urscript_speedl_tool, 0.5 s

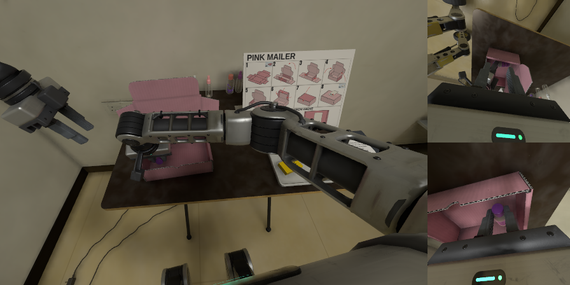R -182 453 313, -4 96 29, -99 1 -17, 23. L -324 298 284, 33 94 6, -17 0 99, 36. Base. Head -12 50. Camera 509, 0 77 64, 100 0 0

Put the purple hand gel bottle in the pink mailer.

speedl(in_tool([0.031, -0.001, 0.052, 0.00, 0.28, 0.00]), a=5) # right
rq_move(209) # right
speedl(in_tool([0.000, 0.000, 0.000, 0.00, 0.00, 0.00]), a=5) # left
rq_move(171) # left
set_base([0.000, 0.000, 0.000])
set_head([0.00, 0.00])
